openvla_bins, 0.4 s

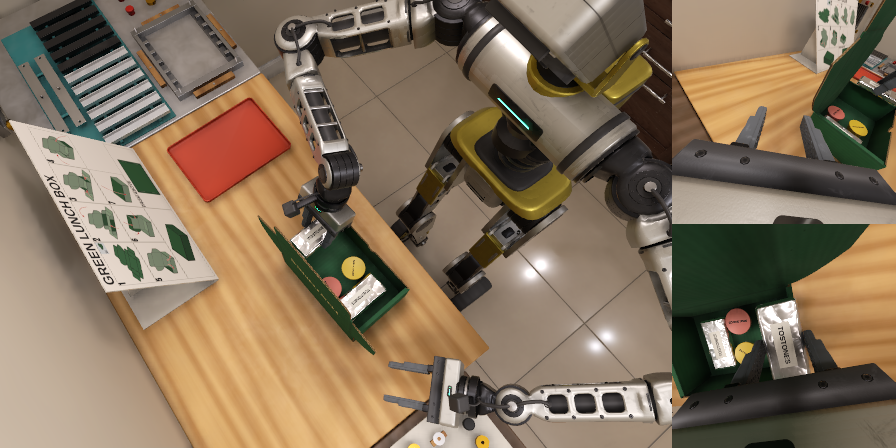R -41 16 986, -22 52 82, -67 -70 26, 54. L 106 293 861, -91 -4 41, 20 -91 36, 48. Base. Camera 1038, 0 -36 -93

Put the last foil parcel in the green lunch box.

139 168 171 129 129 131 122 128 128 128 128 128 128 112 128 128 128
